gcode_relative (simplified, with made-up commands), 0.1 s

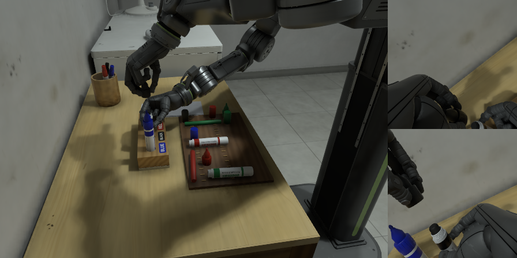R 572 69 829, 35 88 -33, 93 -37 0, 7, tips 13 25 105, 13 53 105, 6 37 53, -8 35 47, -18 35 43. L 574 72 922, 0 0 -100, -100 -9 0, 15, tips 12 -25 104, 20 -52 105, 5 -53 105, -8 -34 48, -18 -33 44. Base. Camera 555 682 1195, -13 -83 -54, -99 16 -1

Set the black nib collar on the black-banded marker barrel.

T1 G91 G1 X0.0 Y0.0 Z0.0 A0.0 B0.0 C0.0 S0.0
T2 G91 G1 X0.7 Y0.0 Z-7.5 A0.0 B0.0 C0.0 S0.3
